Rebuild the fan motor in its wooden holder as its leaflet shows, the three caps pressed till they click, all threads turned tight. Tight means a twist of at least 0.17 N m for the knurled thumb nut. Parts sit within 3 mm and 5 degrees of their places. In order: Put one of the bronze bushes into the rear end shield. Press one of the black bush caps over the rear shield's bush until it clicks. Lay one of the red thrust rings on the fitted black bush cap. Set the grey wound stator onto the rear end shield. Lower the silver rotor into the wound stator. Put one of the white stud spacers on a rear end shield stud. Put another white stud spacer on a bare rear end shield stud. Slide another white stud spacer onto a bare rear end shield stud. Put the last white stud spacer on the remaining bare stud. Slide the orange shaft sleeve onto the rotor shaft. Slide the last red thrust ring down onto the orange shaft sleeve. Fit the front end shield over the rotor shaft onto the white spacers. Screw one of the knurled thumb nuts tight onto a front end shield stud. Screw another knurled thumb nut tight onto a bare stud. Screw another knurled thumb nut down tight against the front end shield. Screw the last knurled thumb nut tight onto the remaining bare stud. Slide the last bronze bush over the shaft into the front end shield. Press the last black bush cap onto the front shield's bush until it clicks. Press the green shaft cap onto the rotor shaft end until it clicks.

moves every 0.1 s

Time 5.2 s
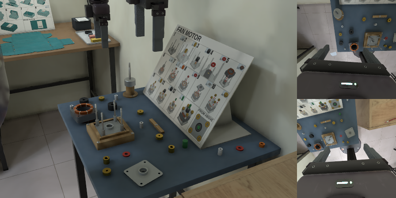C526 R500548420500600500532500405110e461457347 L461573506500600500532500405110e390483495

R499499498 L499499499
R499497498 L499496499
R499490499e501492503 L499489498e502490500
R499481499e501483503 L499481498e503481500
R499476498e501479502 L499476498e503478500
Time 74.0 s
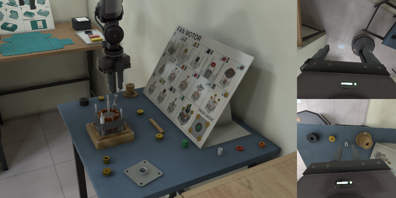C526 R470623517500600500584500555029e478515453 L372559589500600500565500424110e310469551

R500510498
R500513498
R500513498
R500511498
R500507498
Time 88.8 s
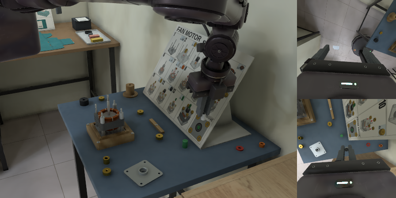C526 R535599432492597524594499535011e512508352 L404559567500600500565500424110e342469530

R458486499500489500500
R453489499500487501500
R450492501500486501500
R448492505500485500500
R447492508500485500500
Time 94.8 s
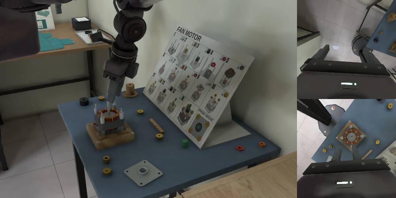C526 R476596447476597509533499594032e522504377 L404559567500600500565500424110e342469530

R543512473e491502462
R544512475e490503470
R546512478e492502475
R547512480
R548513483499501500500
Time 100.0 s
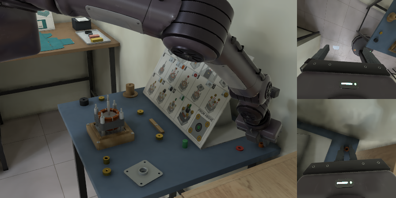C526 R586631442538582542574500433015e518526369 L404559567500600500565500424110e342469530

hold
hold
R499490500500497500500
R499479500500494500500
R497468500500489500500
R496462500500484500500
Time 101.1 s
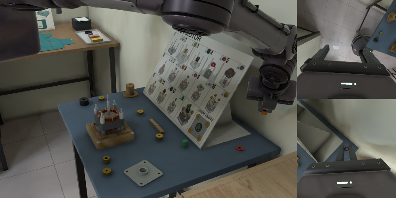C526 R582600442517582555596499471015e516512359 L405559567500600500565500424110e342469530

R486461495499482501500
R483465494500483500500
R480470493500483500500
R475478490500484500500
R470485488500485500500
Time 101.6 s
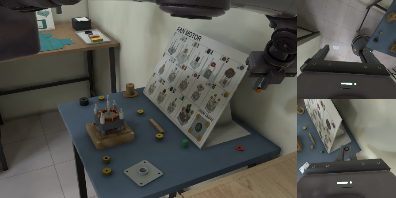C526 R573583438498582557600499504015e513507354 L404559567500600500565500424110e342469530

R464492486500484500500
R460496486500482501500
R458498486500482501500
R458498488500482500500
R457498490499481500500
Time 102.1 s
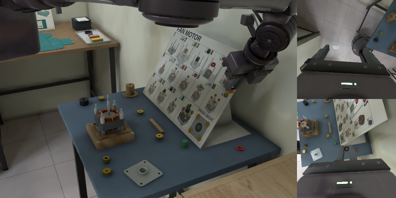C526 R551580431480582554593499536015e508507345 L404559567500600500565500424110e342469530

R456498492499482500500
R455498494500487500500
R453497497500492501500
R450497500
R448497504
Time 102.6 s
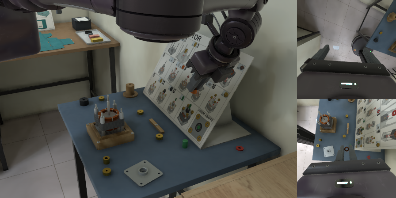C526 R526579429469582548584500555015e501510337 L405559567500600500565500424110e342469530

R447497508
R448497512
R450497516e495504497
R451497520e502502503
R453497523
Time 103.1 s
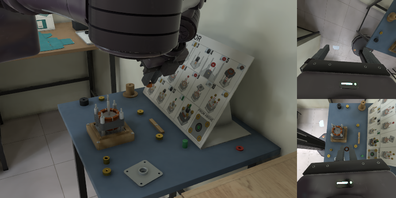C526 R498578437469582548584500554015e497512333 L404559567500600500565500424110e342469530

R454498525
R457499526e522491521
R461500526e524486529
R467506523e526488531
R474514519e523493532
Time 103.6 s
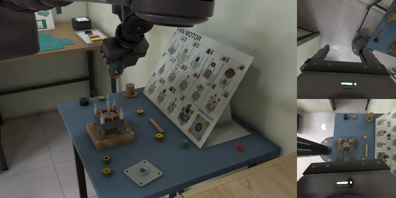C526 R476579451469582548584500555015e508507346 L404559567500600500565500424110e342469530

R481523513
R488528508
R494526503
R498520500
R500511498
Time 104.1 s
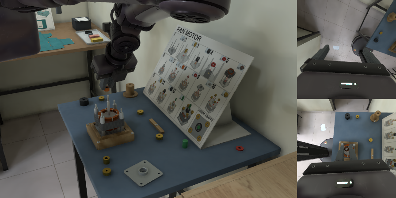C526 R469592456468582548584501555015e515508357 L404559567500600500565500424110e342469530

hold
hold
hold
R500503499
R500506499
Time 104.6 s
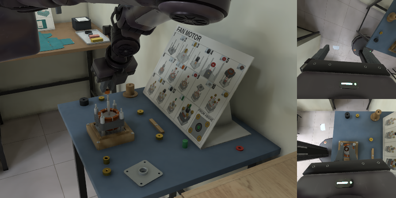C526 R470593456469582548584500554015e515509357 L404559567500600500565500424110e342469530

R500506499
R500504498
hold
hold
hold
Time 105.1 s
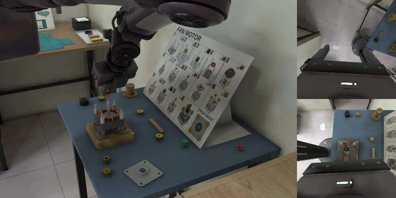C526 R470595456469582548584500555015e515510357 L404559567500600500565500424110e342469530

R499508499
R500516499
R500521499e502512506
R500523499e502513508
R500524498e503510508
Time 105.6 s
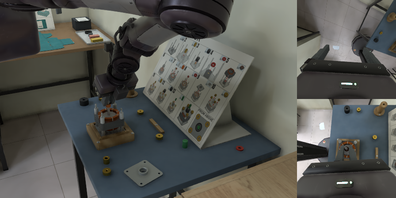C526 R470606456469582548584500555015e516514360 L404559567500600500565500424110e342469530

R500521498e503507510
R499516499e503506507
R499510499500500499510
R500504498500500499507
R500501498500500500500
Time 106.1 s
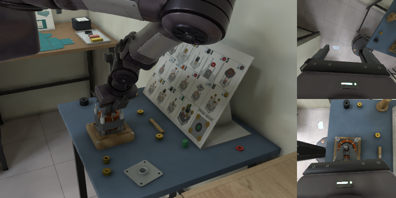C526 R470612456469582548584500555015e517517362 L404559567500600500565500424110e342469530

hold
hold
hold
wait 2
R499489499
R500478498
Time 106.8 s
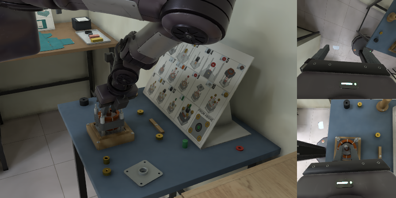C526 R470610456469582548584500555022e517516362 L404559567500600500565500424110e342469530

R502466497499501499500
R503458496497501498500
R506460493497501498500
R510466490497501498518
R514475486498501499500
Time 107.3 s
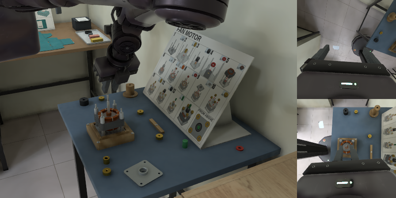C526 R473591453473585545585499553022e513509353 L404559567500600500565500424110e342469530

R517485483498501499500
R521496479498501499500
R526505476498501499500
R532513473497501498500
R537517471496501498500
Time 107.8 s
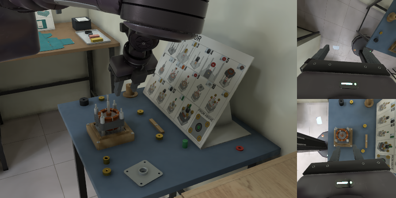C526 R486590441476587542586500551040e504510340 L404559567500600500565500424110e342469530

R541519472496501498500
R543519475497501498500
R545519479497502498500
R546520483496502497500
R547520488496501497500
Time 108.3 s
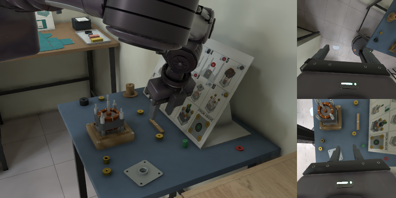C526 R511601429480591536587500549040e501511337 L404559567500600500565500424110e342469530

R548519492496501498500e518497519
R548519497496502498500e522495525
R548519502497502497500e522496530
R548518506497502497500e523498534
R547518509496502498500
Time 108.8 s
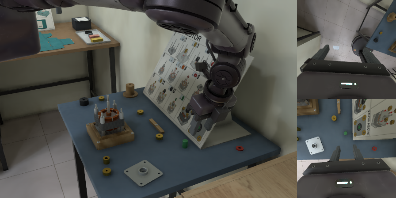C526 R538612428484594531589500546040e512510352 L405559567500600500565500424110e342469530

R547517513496502497500
R545517516496502497500
R542516517497501498500
R538514517497501498500
R529510513
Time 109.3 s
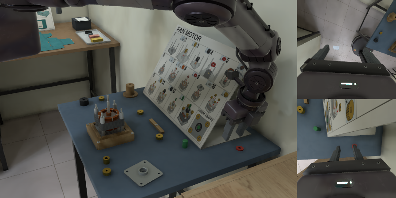C526 R562621436487596525590501544040e522514377 L405559567500600500565500424110e342469530

R518505508499501498500
R509502502
hold
hold
hold
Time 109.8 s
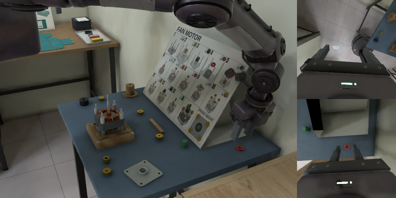C526 R568623439489597524590500544040e522516383 L404559567500600500565500424110e342469530

R499506500
R499513500
R499516499
R499516499
R499513499
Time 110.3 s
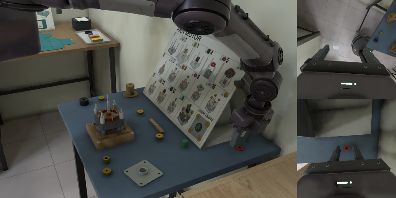C526 R568630439489597524590500544040e522520386 L405559567500600500565500424110e342469530

R499508499
R499503499
hold
R499499499
R499499499499500500460
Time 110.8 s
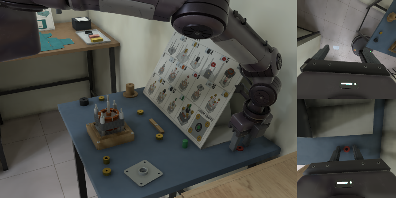C526 R568632439489597524590500544040e522522386 L404559567500600500565500424110e342469530

hold
hold
hold
hold
hold
